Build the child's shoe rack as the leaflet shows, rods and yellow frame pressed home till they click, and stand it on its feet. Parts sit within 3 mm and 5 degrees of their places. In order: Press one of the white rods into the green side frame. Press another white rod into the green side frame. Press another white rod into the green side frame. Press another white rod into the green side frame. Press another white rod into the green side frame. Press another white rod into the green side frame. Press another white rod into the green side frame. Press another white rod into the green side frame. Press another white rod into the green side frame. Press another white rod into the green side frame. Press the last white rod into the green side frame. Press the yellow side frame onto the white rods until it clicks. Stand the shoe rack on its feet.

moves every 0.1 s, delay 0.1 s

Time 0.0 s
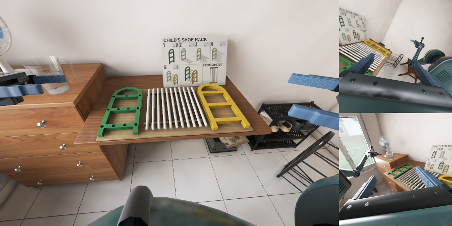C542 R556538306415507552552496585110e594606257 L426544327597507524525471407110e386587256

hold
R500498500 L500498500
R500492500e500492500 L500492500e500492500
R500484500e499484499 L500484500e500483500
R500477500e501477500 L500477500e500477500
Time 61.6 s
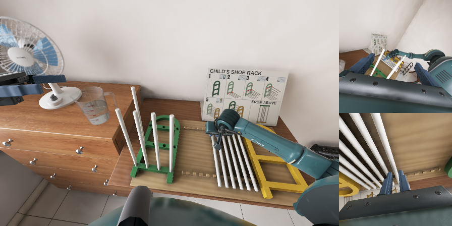C542 R552637357504591542401500511018e604587282 L426544327597507524525471407110e386586256

R500512500
R500508500
hold
hold
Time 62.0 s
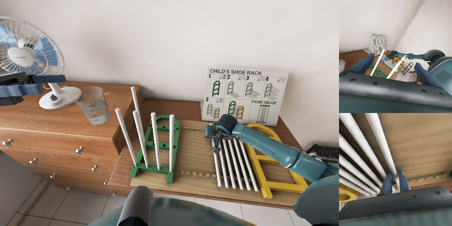C542 R552643357504591542401500511018e603589281 L426544327597507524525471407110e386586256

R500500500500500500483
hold
hold
hold
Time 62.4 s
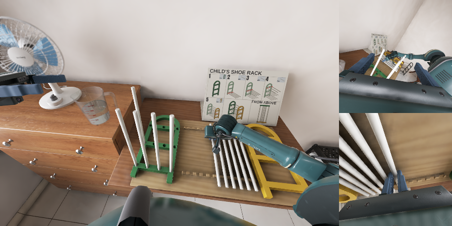C542 R552643357504591542401500511011e603589281 L426544327597507524525471407110e386586256

hold
hold
R500491500
R500483500500500501500
R499484500498503504500
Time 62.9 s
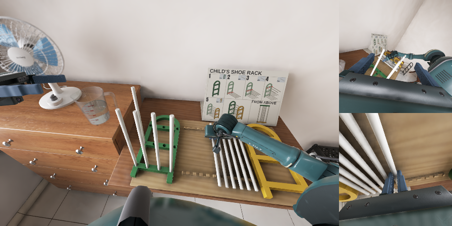C542 R552640357504591542401500511011e603589281 L426544327597507524525471407110e386586256

R499491499494506507500
R497492499491510511500
R496489498488513515500
R494486498487515517500
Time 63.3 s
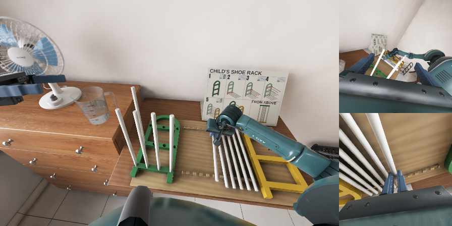C542 R551636357497594533403489522011e604587283 L426544327597507524525471407110e386586256

R492484498486515517500
R488481497487515517500e492503506
R485479497487515517500e491504506
R481478496487514517500e490504507
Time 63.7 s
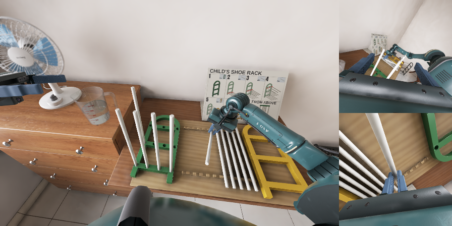C542 R547628356478596517416473546011e602587285 L426544327597507524525471407110e386586256

R477477496487514516500
R471476495487515516500
R465476493486515517500
R458478492486515517500
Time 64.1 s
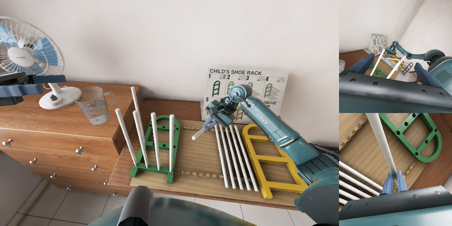C542 R535617353455589504438466571011e595590289 L426544327597507524525471407110e386586256

R454480492487515517500e477514504
R449483492487514517500e474517502
R446486491487514517500e473518499
R445490492487515516500e472519496
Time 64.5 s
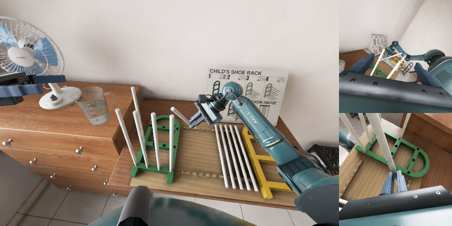C542 R517610350437578499460469586011e588594290 L426544327597507524525471407110e386586256

R445494493487515516500e470520493
R447498494487515517500e470520489
R450501495487515517500e470520485
R456504497487515516500e471520482
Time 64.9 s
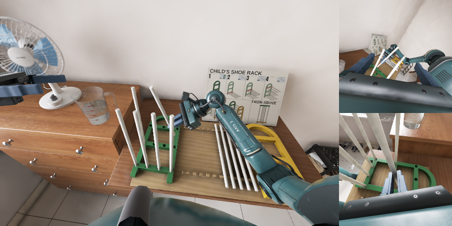C542 R494608347420560501487481597011e575602288 L426544327597507524525471407110e386587256

R461506499488514516500
R467507500490512513500
R473508500492509509500
R483505500496505505500
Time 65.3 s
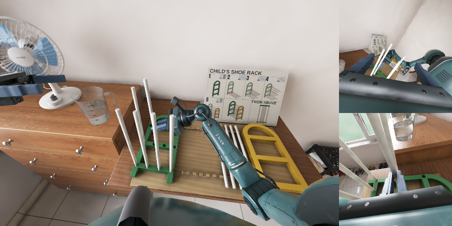C542 R478610347410543509508497600011e564610281 L426544327597507524525471407110e386586256

hold
hold
hold
hold
R505503499
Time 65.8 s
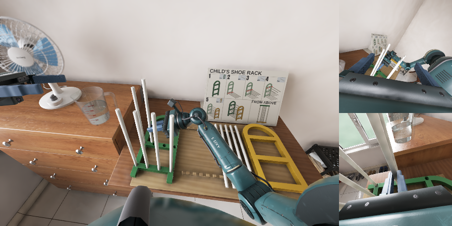C542 R475611347409541510511499599011e561611279 L426544327597507524525471407110e386586256

R509506498
R508507498
R503507499
R500509500
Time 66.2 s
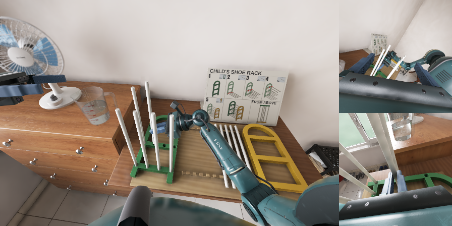C542 R478613346409541510511499599011e563611278 L426544327597507524525471407110e386586256

R500510500
R500511500
R500513500
R500514500500500499500
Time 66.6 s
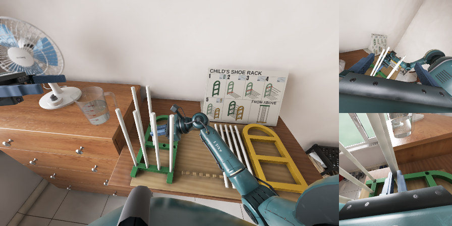C542 R478618346409541510511499599011e563612277 L426544327597507524525471407110e386586256

R500513499
R500515499499500498500
R500519499499500497500
R500520499e496503496
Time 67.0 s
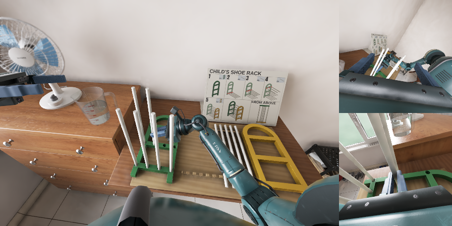C542 R477619347409540511511499599011e562612277 L426544327597507524525472407110e385587256

R500518499
R500512499499500497500
R500505499499500498500
R500499499499500499500
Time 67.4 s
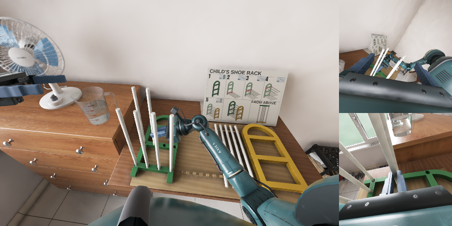C542 R478619347409540511511498599011e562612276 L426544327597507524525471407110e386587256

R499494499499500500500
R499493499
hold
hold
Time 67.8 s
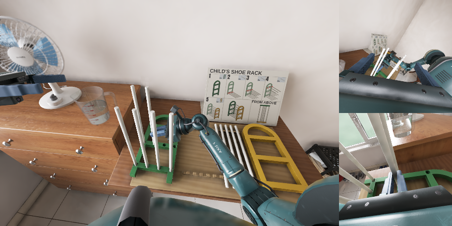C542 R477618346409540510511499599011e562612276 L426544327597507524525471407110e386586256

hold
R500502500
R500506500500500501516
R500505500
hold
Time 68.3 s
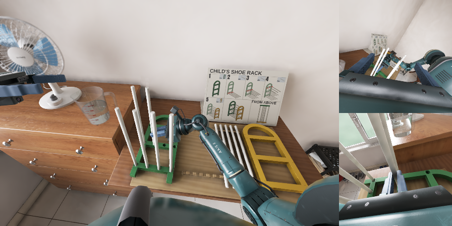C542 R477619346409540511511499599011e562612275 L426544327597507524525471407110e386586256

hold
R502501500500499499500
R510500498503497496500
R518499497506494493500
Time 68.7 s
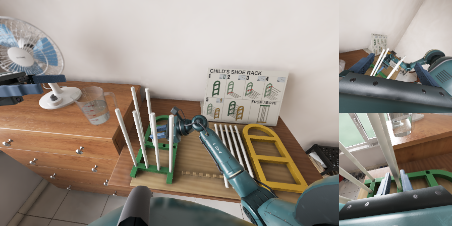C542 R478619346409540510511499599027e562612276 L426544327597507524525471407110e386586256

R524499497509490489500
R526499497511487485500
R529500498513485483500e520486516
R531500499514485483500e519486515
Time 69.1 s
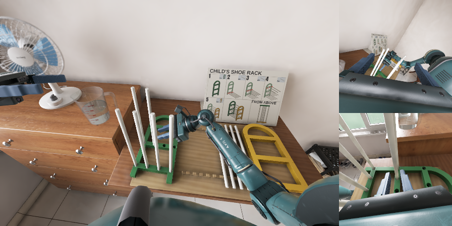C542 R487619345415553504496486599027e570609280 L426544327597507524525471407110e386586256

R534500500513485483500e521485514
R536500500513485483491
R538501502513485484500
R541501503513485483500
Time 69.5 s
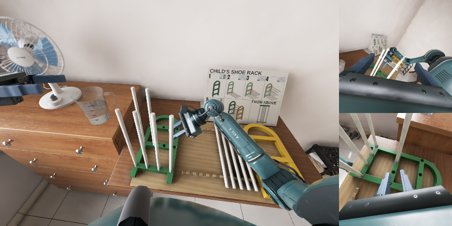C542 R501619345430572500470471591027e579603285 L426544327597507524525471407110e386586256

R543502505513485483500
R543503505513485483500e522484503
R544503506513485483500e521485500
R543504507513486483500
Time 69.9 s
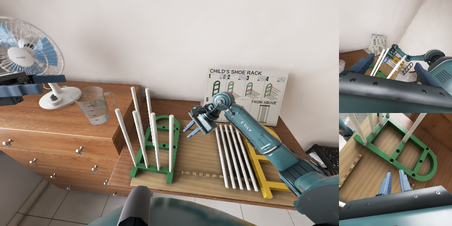C542 R519620346450587502443465575018e589595288 L426544327597507524525471407110e386586256

R542505508513486484500
R541505509513485484500
R539506509513485483500
R536508510513486483500
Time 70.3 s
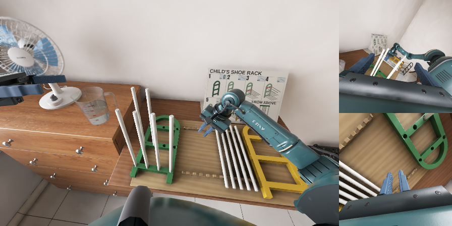C542 R537623350471595512421469554018e599588287 L426544327597507524525471407110e386587256

R534510509513486483500e515491492
R531510509513486483500e514493490
R527512508514485483500
R523514508513486483500
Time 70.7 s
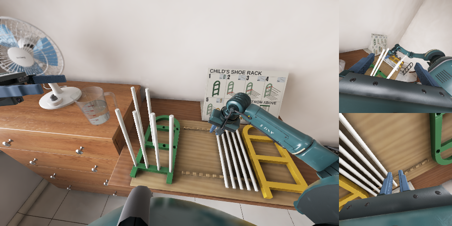C542 R553627354493596529405485527018e607583282 L426544327597507524525471407110e386586256

R516516506510489486500
R510517504508492490500
R505512502504495495500
hold
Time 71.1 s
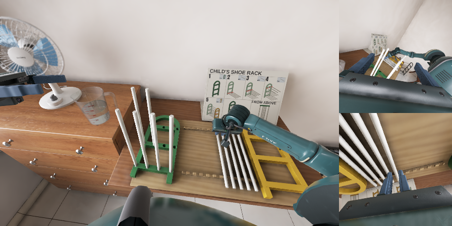C542 R558633356504591541401499512018e609582280 L426544327597507524525471407110e386587256

R501500500500500500500
R500500500
R500502500
R500508500
R500515500
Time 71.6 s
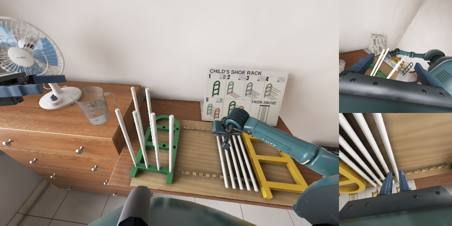C542 R559634356504591542401500510018e609583280 L426544327597507524525471407110e386587256

R499518500
R499516500
R500512500
R501508500
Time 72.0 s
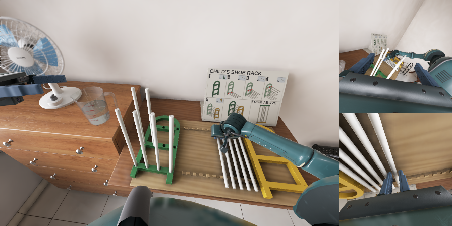C542 R559641356504591542401500510018e608585279 L426544327597507524525471407110e386587256

R500504500
hold
hold
R500500500500500500483
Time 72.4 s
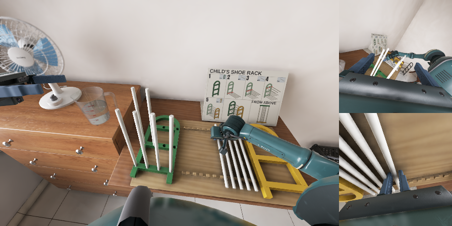C542 R559643356504591542401500510018e608585279 L426544327597507524525471407110e386587256

hold
hold
hold
hold
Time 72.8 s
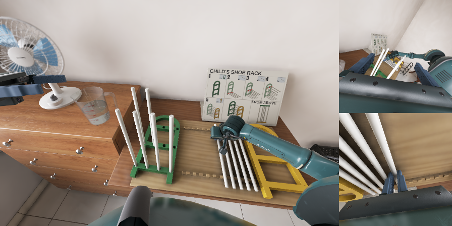C542 R559643356504591542401500510011e608585279 L426544327597507524525471407110e386587256

hold
R500491500
R500483500500501501500
R500482500498503504500
R498486499494506507500e499499503
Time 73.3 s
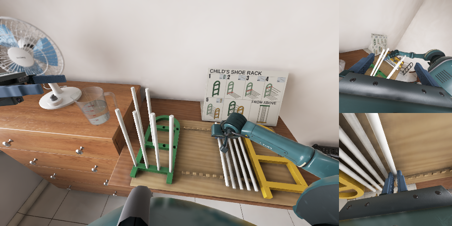C542 R559639356504591542401499511011e608584279 L426544327597507524525471407110e386587256

R496486499490510511500
R494485499488513515500
R492483498487515517500
R490481497487515517500
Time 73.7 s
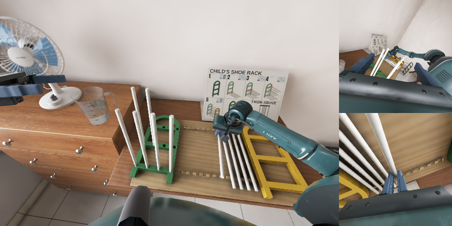C542 R557632356493596528405485528011e608583281 L426544327597507524525471407110e386586256

R486478496487515517500
R482478495487515517500
R477477494486515517500
R473477493487514517500
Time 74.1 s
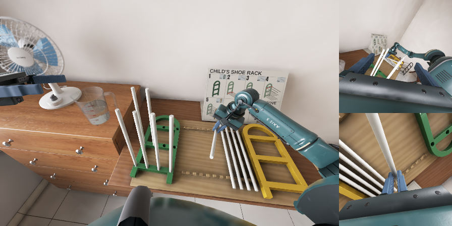C542 R551623354473595513420470552011e606583284 L426544327597507524525471407110e386586256

R468478492487514517500
R465479491487515517500e485512505
R461482491486515516500
R457485490487514516500
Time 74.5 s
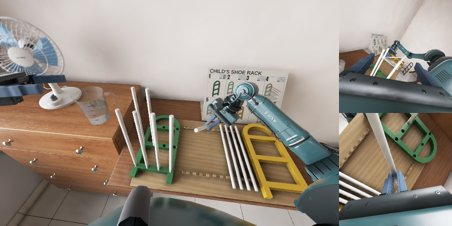C542 R537614351452588503442466574011e601586287 L426544327597507524525471407110e386586256

R455487490487514517500
R455490490487515517500
R455494492487515517500
R456497493487515517500e477522491
